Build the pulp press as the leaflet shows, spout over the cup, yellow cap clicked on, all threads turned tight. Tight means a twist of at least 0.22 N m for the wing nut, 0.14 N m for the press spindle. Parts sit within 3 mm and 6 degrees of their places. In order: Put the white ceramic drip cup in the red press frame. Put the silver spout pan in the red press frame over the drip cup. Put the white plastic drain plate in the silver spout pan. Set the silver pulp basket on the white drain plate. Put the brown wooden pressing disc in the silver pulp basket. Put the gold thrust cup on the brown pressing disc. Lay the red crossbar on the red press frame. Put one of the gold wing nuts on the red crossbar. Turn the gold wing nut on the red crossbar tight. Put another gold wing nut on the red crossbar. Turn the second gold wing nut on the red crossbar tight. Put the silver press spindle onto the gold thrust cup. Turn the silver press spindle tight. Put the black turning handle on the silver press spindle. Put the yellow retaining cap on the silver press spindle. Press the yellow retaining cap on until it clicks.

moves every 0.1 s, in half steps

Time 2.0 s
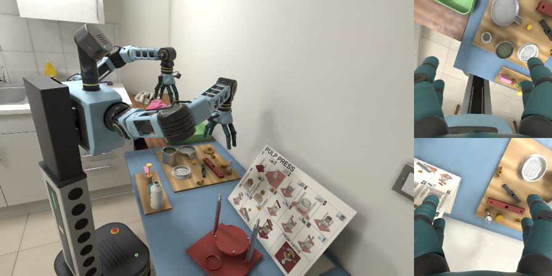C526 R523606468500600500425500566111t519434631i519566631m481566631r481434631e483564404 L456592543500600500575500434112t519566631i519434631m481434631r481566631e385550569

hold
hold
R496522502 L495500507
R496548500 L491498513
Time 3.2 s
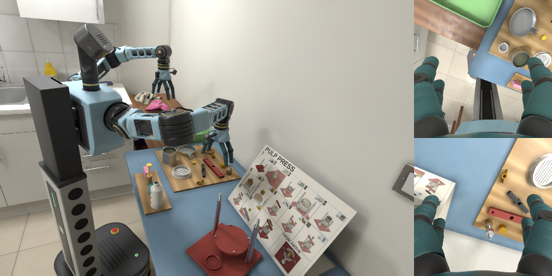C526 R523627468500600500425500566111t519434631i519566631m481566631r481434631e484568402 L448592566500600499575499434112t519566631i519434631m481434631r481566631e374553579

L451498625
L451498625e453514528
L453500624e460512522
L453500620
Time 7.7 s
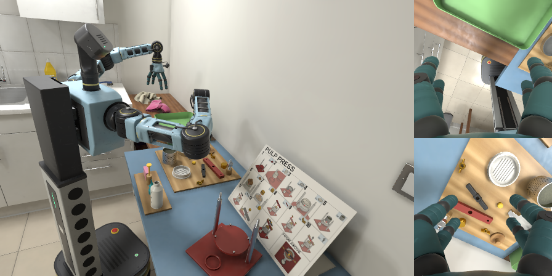C526 R499626496501600499412501548067t519459631i519543632m481543632r481458632e498586418 L432592607500600500575500434112t519566631i519434631m481434631r481566631e361559587

R370542643503456501500t500500499i500500499m500500499r500500499
R369548641504456503500t500507499i500489499m500489499r500511499
R368550642504456503500t500501500i500497500m500497500r500503500e517510677
R369550641504454503500t500508500i500487499m500487499r500513499
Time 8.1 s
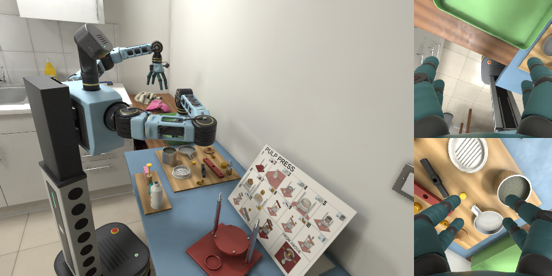C526 R479633518500600499404501527057t519463631i519537631m481537631r481463631e505587443 L432592607500600500575500434112t519566631i519434631m481434631r481566631e361559587

R373554640503456501500t500498500i500502500m500502500r500498500
R381558629503458501500
R407564600503468501500r500494500
R435566566503478501500
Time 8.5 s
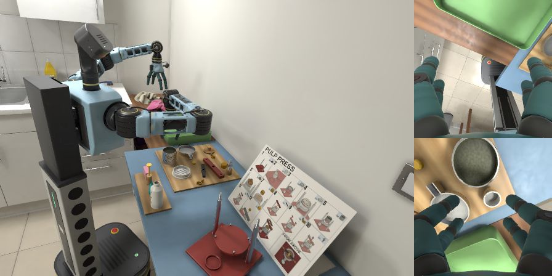C526 R462642537500600499400501506060t519462631i519538631m481538631r481462631e501589469 L432592607500600500575500434112t519566631i519434631m481434631r481566631e361559587

R463550534
R483530515
hold
R498504501503498501500
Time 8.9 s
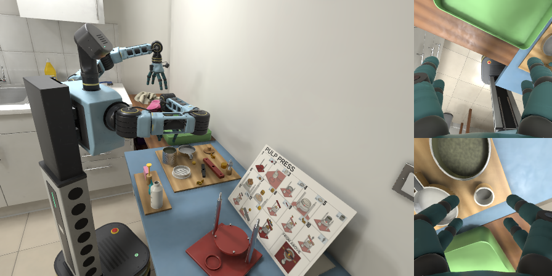C526 R459647540500600499400500503060t519461631i519538631m481538631r481462631e499592475 L432592607500600500575500434112t519566631i519434631m481434631r481566631e361559587

hold
R499500498
R499504498t500505500i500495500m500495500r500505500
R497524499
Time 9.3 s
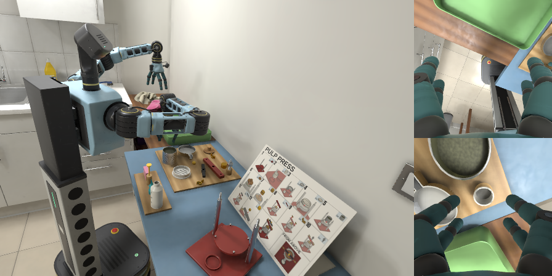C526 R459648540500600500400500502056t519464631i519537631m481537631r481463631e499593475 L432592607500600500575500434112t519566631i519434631m481434631r481566631e361559587

R496550502t500505500i500495500m500495500r500505500
R496570504t500505500i500495500m500495500r500505500
R496580504t500505500i500495500m500495500r500505500
R496578502t500505500i500495500m500495500r500505500
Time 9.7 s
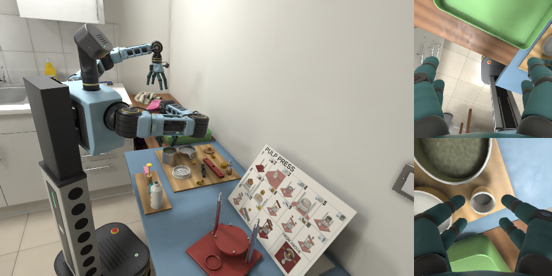C526 R458658541500600500400500502045t519470631i519531631m481531631r481469631e498597476 L432592607500600500575500434112t519566631i519434631m481434631r481566631e361559587

R497570499t500505500i500495500m500495500r500505500
R498550496t500505500i500495500m500495500r500505500
Rt500505500i500495500m500495500r500505500
Rt500505500i500495500m500495500r500505500
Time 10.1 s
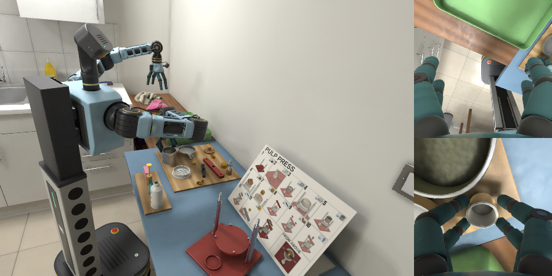C526 R458666541500600500400500502033t519476631i519526631m481526631r481474631e498601476 L432592607500600500575500434112t519566631i519434631m481434631r481566631e361559587

Rt500504500i500495500m500495500r500505500
Rt500504500i500495500m500495500r500505500
Rt500504500i500495500m500495500r500505500
Rt500504500i500495500m500495500r500505500
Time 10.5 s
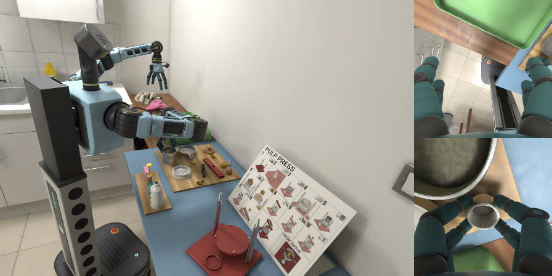C526 R458666541500600500400500502025t519480631i519521631m481521631r481479631e498601476 L432592607500600500575500434112t519566631i519434631m481434631r481566631e361559587

Rt500501500i500498500m500498500r500501500
Rt500505498i500491497m500491497r500508497
Rt500510496i500484494m500484494r500515494
Rt500512495i500480492m500480492r500519492
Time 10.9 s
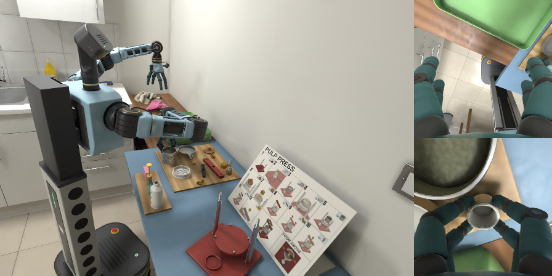C526 R458666541500600500400500502020t519482630i519519631m481518631r481482630e498601476 L432592607500600500575500434112t519566631i519434631m481434631r481566631e361559587

Rr500518493
Rm500482493
hold
Rt499508497i500485494m500485494r500514495
Rt499506499i500488496m500488496r500511497
hold
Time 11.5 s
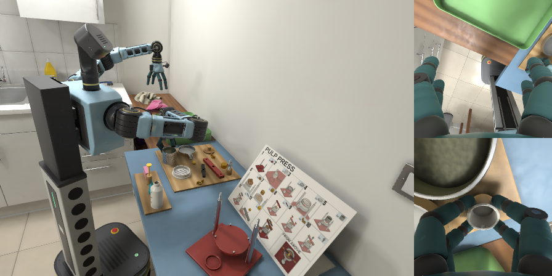C526 R458666541500600500400500502020t519482630i519519631m481518631r481482630e498601476 L432592607500600500575500434112t519566631i519434631m481434631r481566631e361559587

Rt500507498r500511496
R501498497r500512496
hold
hold
hold
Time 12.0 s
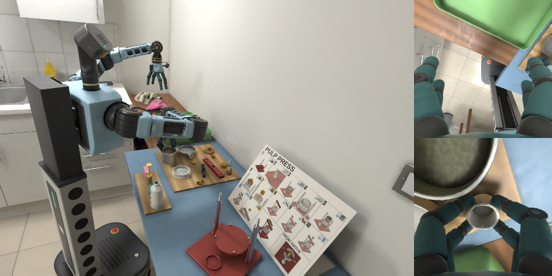C526 R458666541500600500400500502020t519482630i519519631m481518631r481481631e498601476 L432592607500600500575500434112t519566631i519434631m481434631r481566631e361559587

R499470498
R503438496
R513394487500504500500
R528364475500506500500t499508497i500487495m500487495r500513495e521434467
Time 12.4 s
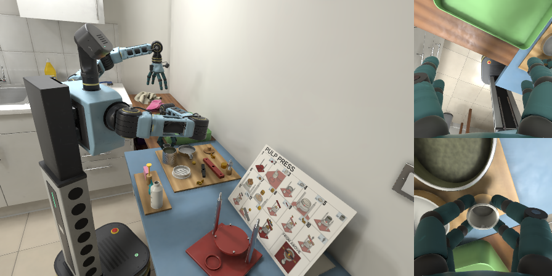C526 R459661540500600500400500502020t519482630i519519631m481518631r481481631e499598475 L432592607500600500575500434112t519566631i519434631m481434631r481566631e361559587

R552354452500512500500t499509496i500485494m500485494r500515494e527432442 Le503494496
R575358431498516501500t499510496i500483493m500483493r500517493
R595370412498520501500t499511496i501482493
R606380402498522501500
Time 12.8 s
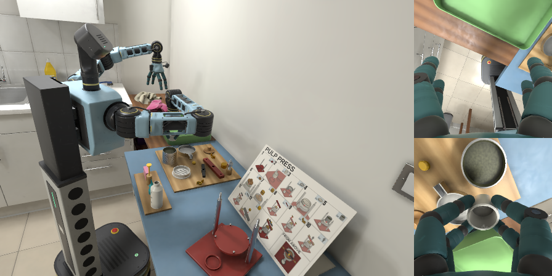C526 R469637532500600501400500510020t519482630i519518630m481518631r481482630e503588463 L432592607500600500575500434112t519566631i519434631m481434631r481566631e361558586

R611388395497524499500
R613394390497524499500
R611404382497524499500
R609412374497524499500
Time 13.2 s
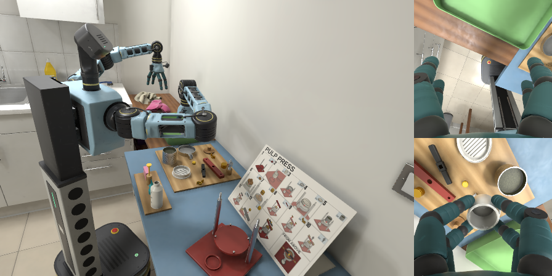C526 R486621516500600501402500522020t519482630i519518630m481518631r481482630e505583443 L432592607500600500575500434112t519566631i519434631m481434631r481566631e361558586

R606426364497524499500
R604440354497524499500
R597458344497522499500
R590474336497520499500
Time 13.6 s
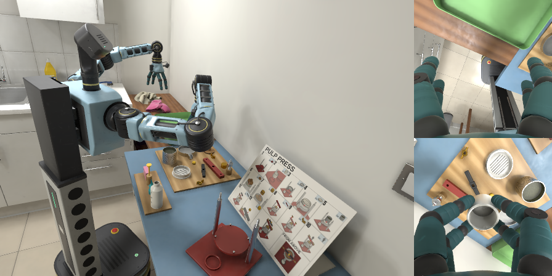C526 R503611495500600501406499534020t519482630i519518630m481518631r481482630e500583423 L432592607500600500575500434112t519566631i519434631m481434631r481566631e361558586

R578486329497520499500
R569492325497520499500
R555496318497520499500
R543498318497518499500
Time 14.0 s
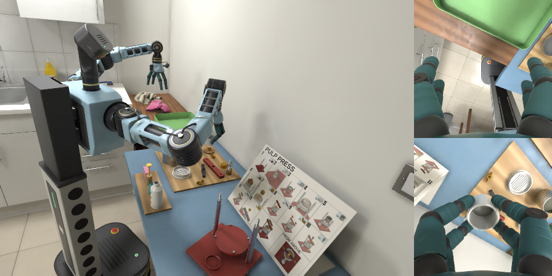C526 R515609469500600501410499544020t519482630i519518630m481518631r481482630e489585404 L432592607500600500575500434112t519566631i519434631m481434631r481566631e361558586

R531500312497518499500
R522500312497520499500e391504416
R513500310497520499500e382478425
R504498310498520501500e370452433
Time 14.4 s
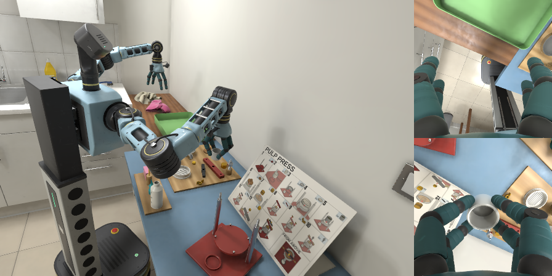C526 R520609441500600502415499552020t519482630i519518630m481518631r481482630e473586389 L432592607500600500575500434112t519566631i519434631m481434631r481566631e361558586

R499496310497520499500e369426449
R498494309497518499500e378416467
R498492309496518497500e399430481
R498494309496518497500
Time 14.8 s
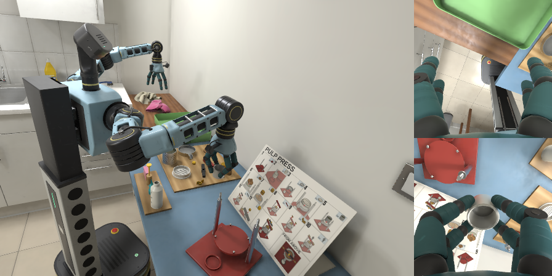C526 R521610416499600502420498560020t519482630i519518630m481518631r481482630e454576382 L432592607500600500575500434112t519566631i519434631m481434631r481566631e361558586

R498504313496518497500
R497520320497518499500i501483493m501482493r501517494
R496552348497516499500
R496582379496512500500e481522494
